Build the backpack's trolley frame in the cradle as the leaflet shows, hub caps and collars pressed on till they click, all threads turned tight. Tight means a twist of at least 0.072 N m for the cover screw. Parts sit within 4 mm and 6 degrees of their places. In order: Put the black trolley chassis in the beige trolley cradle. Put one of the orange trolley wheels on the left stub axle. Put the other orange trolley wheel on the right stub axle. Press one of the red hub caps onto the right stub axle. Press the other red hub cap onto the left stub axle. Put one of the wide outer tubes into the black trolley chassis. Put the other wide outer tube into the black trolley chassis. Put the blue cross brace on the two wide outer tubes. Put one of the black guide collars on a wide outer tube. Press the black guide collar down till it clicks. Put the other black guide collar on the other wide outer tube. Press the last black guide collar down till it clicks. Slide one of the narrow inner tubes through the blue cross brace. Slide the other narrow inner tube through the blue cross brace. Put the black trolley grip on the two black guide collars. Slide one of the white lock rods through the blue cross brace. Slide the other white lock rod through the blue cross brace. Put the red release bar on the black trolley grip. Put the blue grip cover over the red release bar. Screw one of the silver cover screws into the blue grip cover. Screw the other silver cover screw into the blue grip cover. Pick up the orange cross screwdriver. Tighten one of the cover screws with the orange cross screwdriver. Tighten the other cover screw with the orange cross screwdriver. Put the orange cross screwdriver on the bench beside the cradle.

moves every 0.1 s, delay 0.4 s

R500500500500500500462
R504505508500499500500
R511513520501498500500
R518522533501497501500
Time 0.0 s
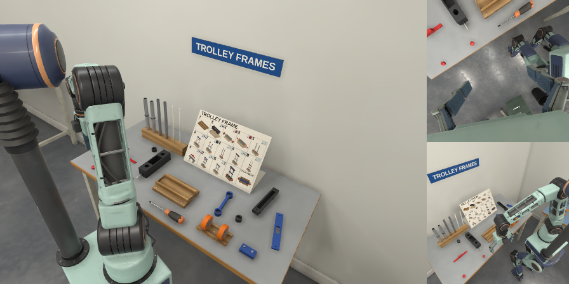C536 R401664443503600491566492425138e444562381

R523528541501496501500
R525531546502495501500
R526532548502495501500
R526531547502495501500
R526532547503495501500
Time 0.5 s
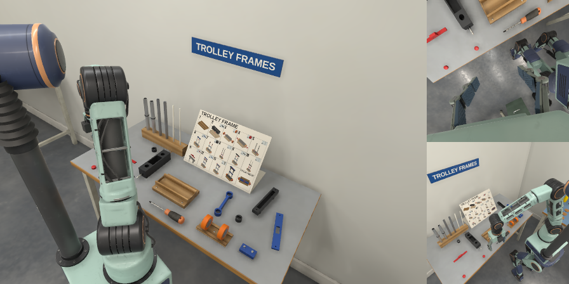C536 R408674459502600493570493429100e445566391

R526532548503495500500
R526532548503495500500
R526531547503495501500
R526531547503495501500
R525531548503495501500
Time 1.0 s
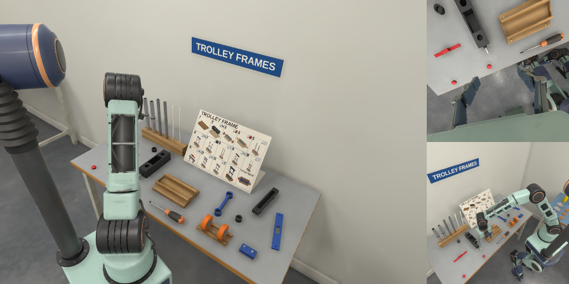C536 R421692485501600495577496436100e448580413

R525532548503495500500
R521530540502496500500
R515527527502497500500
R508518515
R502507506
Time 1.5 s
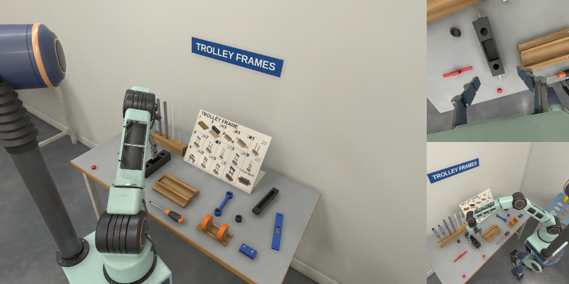C536 R434710511500600498583499444100e452604431

hold
hold
hold
hold
R501510500
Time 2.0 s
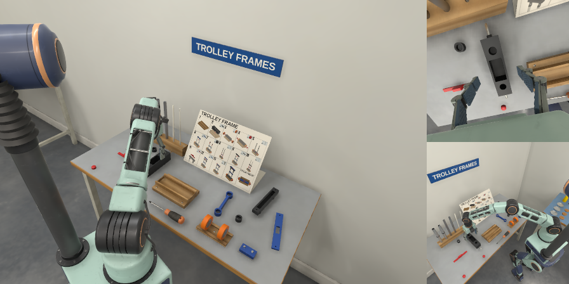C536 R437716517500600500584500445100e453615436

R502519499500500501500
R501524499
R500521500
R499518500
R500512500
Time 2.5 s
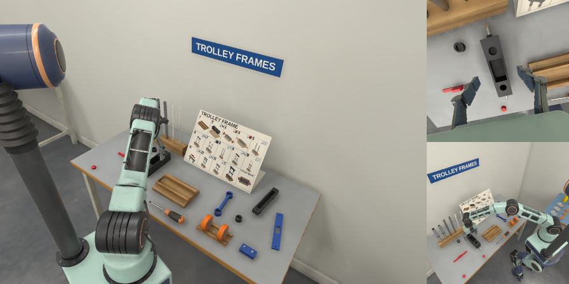C536 R438721517500600500584500445100e453617437

R500507500
R500503501
hold
hold
R500500500500500500460
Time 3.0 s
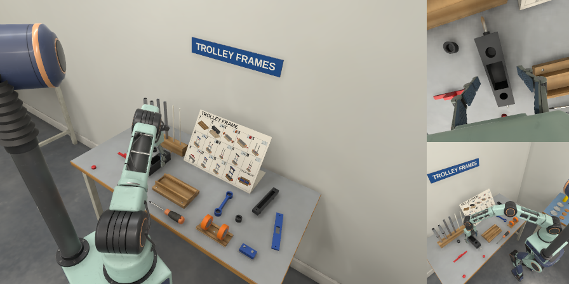C536 R437729517499600500584500445100e453621438

R500500500500500500460
R500500500500500500460
R500500500500500500460
R500500500500500500460
R500500500500500500472
hold
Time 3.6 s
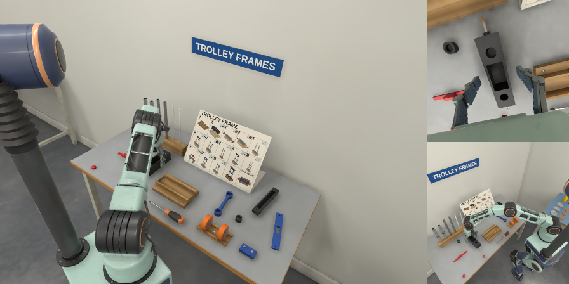C536 R437729517499600500584500445079e453621438

R500500500
hold
hold
R501486499
R503471495500498500500
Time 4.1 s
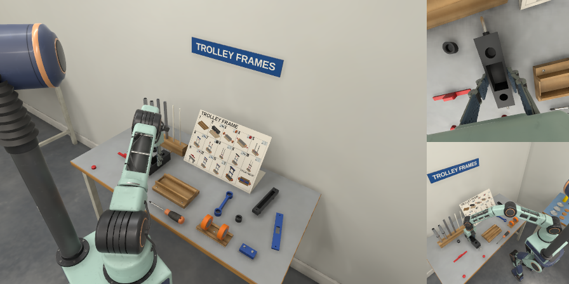C536 R437729517500600500584500445049e453621438

R510464486501485500500
R518467475500470500500
R523470468499463500500
R523474465499462500500e531464475
R524483461499461500500e531468473
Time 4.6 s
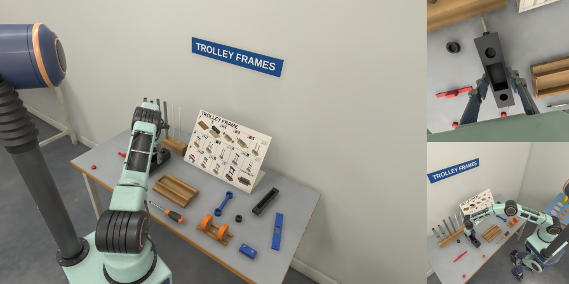C536 R438721515500600500586500449049e455612435

R525492460499461500500e528474474
R524501460499461500500
R525506460499461500500
R526507461499462500500
R527507463499463500500
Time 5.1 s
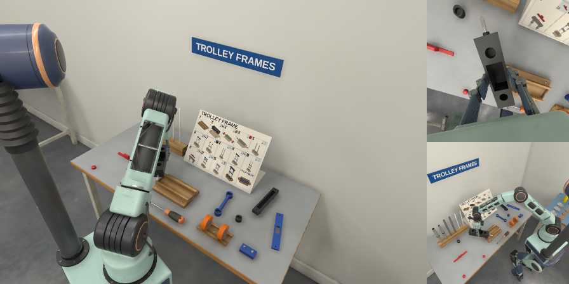C536 R452709497500600501599500517049e471592421

R521509472500472500500
R513513481499483500500
R505509491499493500500
hold
hold
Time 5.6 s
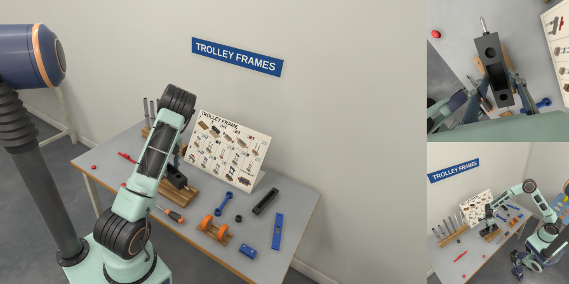C536 R467712477499600500563500577049e486586410

R500499501
R501500500
R501504500500500499500
R502508500
R501510500
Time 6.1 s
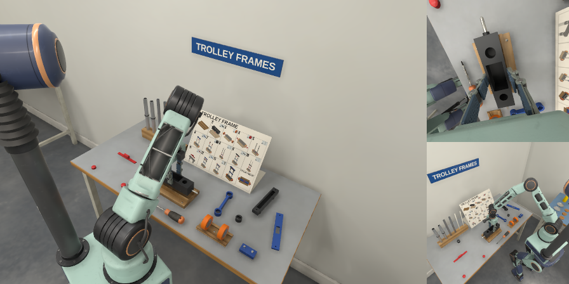C536 R469715474499600500555501583049e487587410

R502509500
R501508500
R500508500
R500509500
R500508500
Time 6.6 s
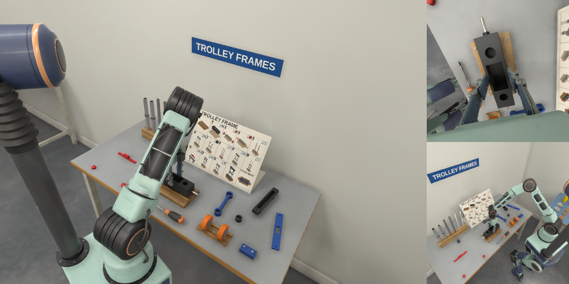C536 R470720474500600500555500583049e487589412

R500504500
hold
hold
R500501500500500500517
hold
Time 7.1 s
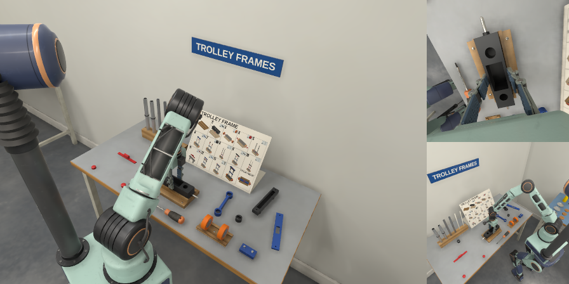C536 R470724474500600500555500583049e487591414

hold
hold
hold
hold
hold
hold
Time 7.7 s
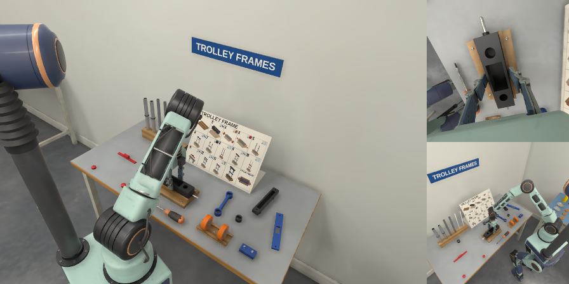C536 R470724474500600500555500583066e487591414

R500483500
R503468496500501500522
R515469479
R528480461500501500500
R535490450500502500500
R535496448500502500500
R537499447499502500500
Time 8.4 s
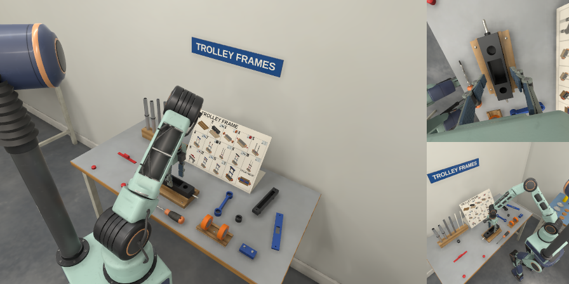C536 R472714470500600500556500583076e487584407

R538499446499503500500e512487462
R536499448e510489463
R537499447499502500500
R536499448499502500500
R537499447499502500500
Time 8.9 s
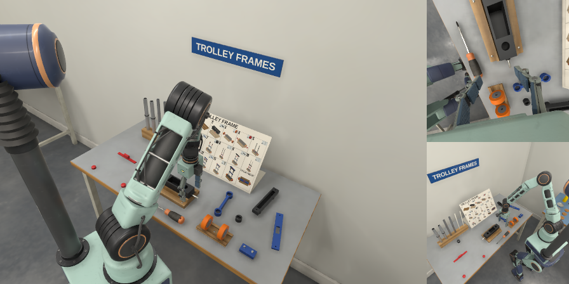C536 R494711443500600501559499581088e494573386

R537499447499503500500
R537498447
R537498447499502500500
R537499447500502500500
R537499447500502499500
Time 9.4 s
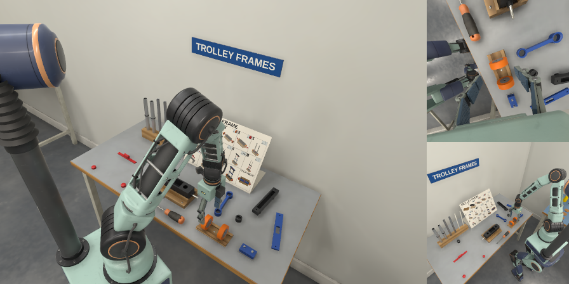C536 R517710412500600500563500578088e497569366

R536499447499502499500
R536499448499503500500
R538499447
R537498446499502499500
R535498450499502499500
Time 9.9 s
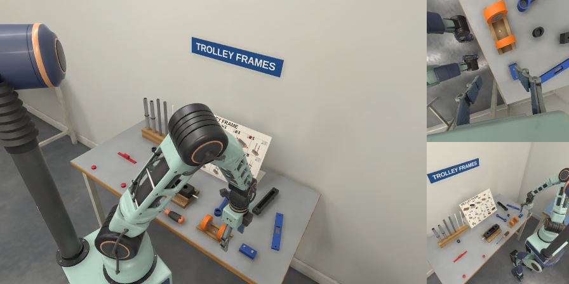C536 R536710387500600501565499576088e499569349

R530499458499502499500
R522500468
R512499482
R504499495499501500500
hold
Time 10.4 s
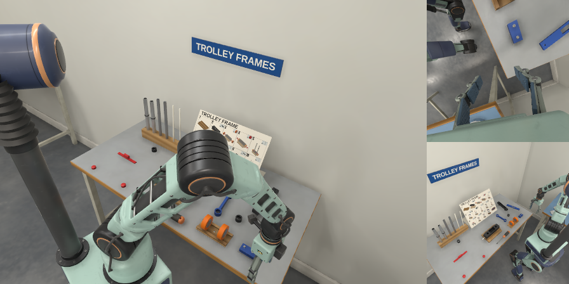C536 R557709360500600501568500573088e504574334

hold
hold
R500500500 B500502501
B500505502
B500508503
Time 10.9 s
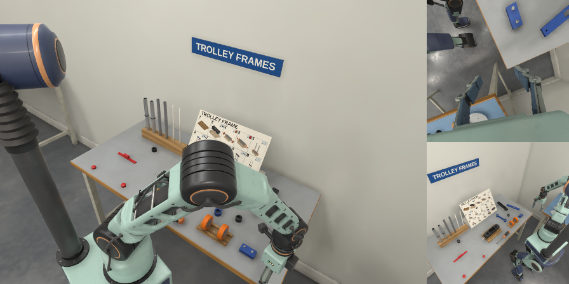C536 R560709356500600500569500572088e504575332

B501511504
B501515505
B501518506
B501521507
B501524508
B501527510
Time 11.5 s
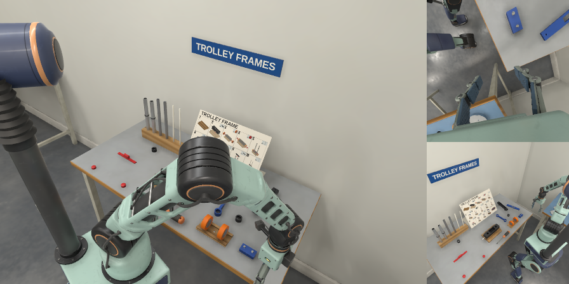C536 R558709360500600500568500573088e501575337

B501529511
B501530511
B501533511
B502535512
B502536513
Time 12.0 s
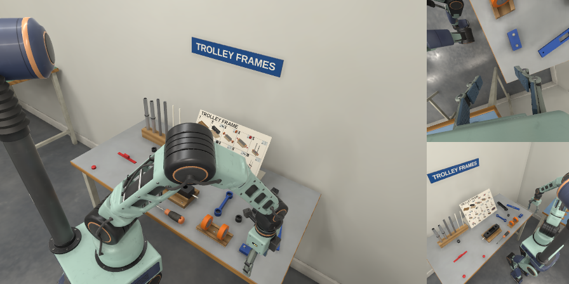C536 R547709375500600500565500576088e493575349

B501537513
B501538513
B501538514
B502539514
B502539514
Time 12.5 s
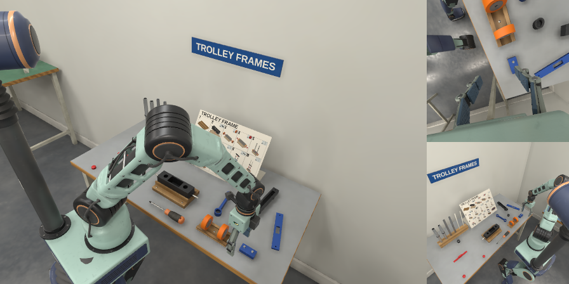C536 R533709394500600500562500579088e480575365

B502539513
B501537513
B501537513
B501535513
B501534512
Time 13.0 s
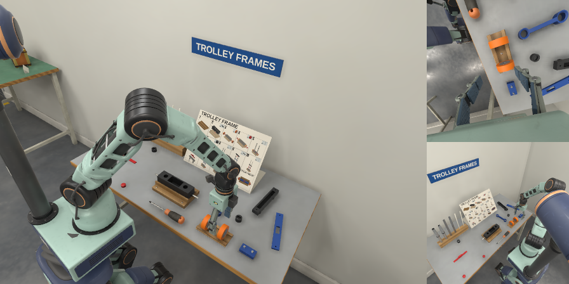C536 R518709412500600500558500581088e464575383

B501532511
B502530511
B502527510
B501525509
B501522508
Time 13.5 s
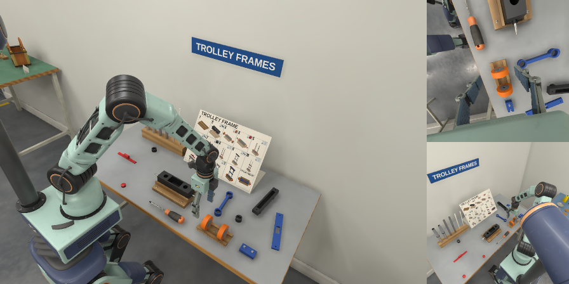C536 R500709431500600500554500584088e450575398

B501520507
B501517506
B500514504
B500510503
B500507502
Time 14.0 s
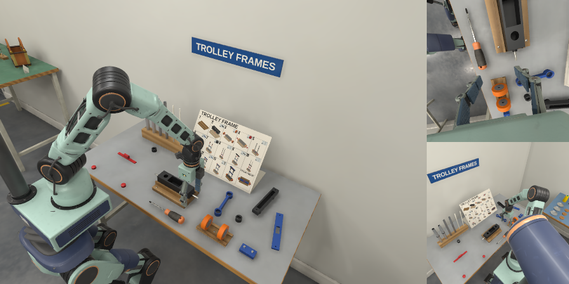C536 R489709442500600500551500586088e439575408

hold
hold
hold
hold
hold
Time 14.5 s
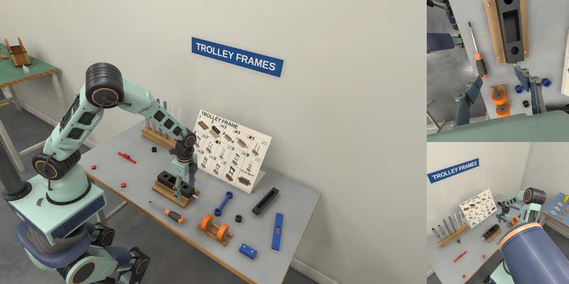C536 R484709447500600500550500587088e435575411

R512501489
R525503477500501500500
R536504467500502500500
R542504463500502500500
R545505459500502500500
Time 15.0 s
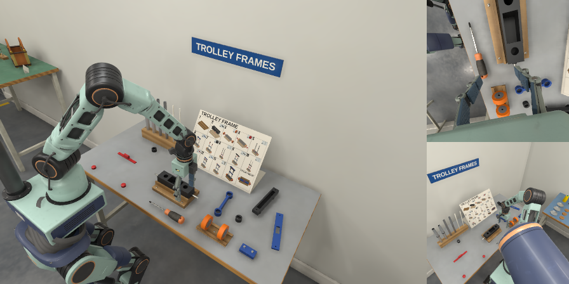C536 R484709447500600500550500587088e436575410

R545506458500502500500
R545505459500502499500
R543505461500502499500
R534509469500502499500
R522513481
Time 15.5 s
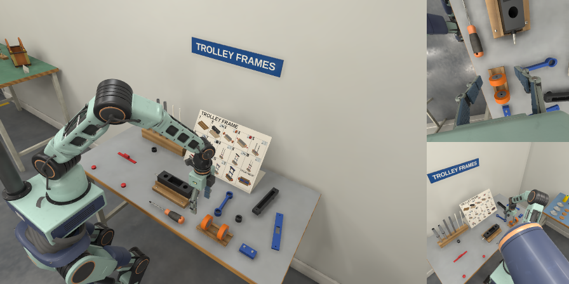C536 R509712426499600500553501585088e446586400

R511509491
hold
hold
hold
R501510501
